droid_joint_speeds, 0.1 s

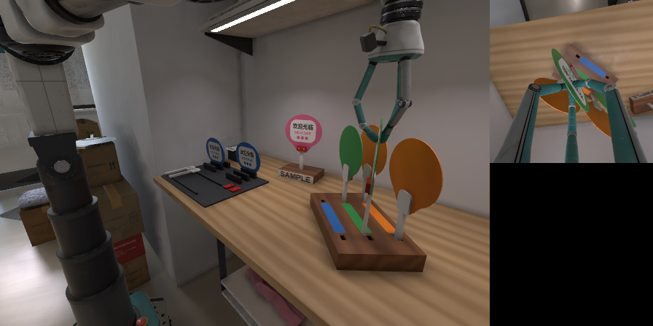R joints 93 77 -85 85 90 -98 -41, 508 -623 1105, 0 0 -100, 65 76 0, 0, tips 0 -1 198, 7 5 198, -4 5 199. Torso joints 454. Base. Camera 5 -786 1209, 61 73 -31, 76 -65 -4

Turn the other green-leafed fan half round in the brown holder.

[-0.09, 0.14, 0.10, 0.32, 0.01, -0.02, 1.94, 0.87, 0.000, 0.000, 0.000, 0.000, 0.000, 0.000, 0.000, 0.000, 0.000, 0.000, 0.000, 0.000, 0.00]
